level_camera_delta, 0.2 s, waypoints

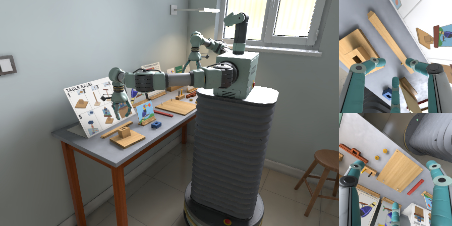R 186 361 1631, 0 100 0, -47 0 -88, 142, tips 0 -82 147, 71 41 147, -71 41 147. L -280 529 1214, 0 100 0, -78 0 62, 51, tips 0 34 147, 29 -17 146, -29 -17 146. Base. Camera 1405, 1 39 92, 100 -1 0

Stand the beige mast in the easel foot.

R500500500 L485525490500488500501t500500500i500500501m500500501 B500500500
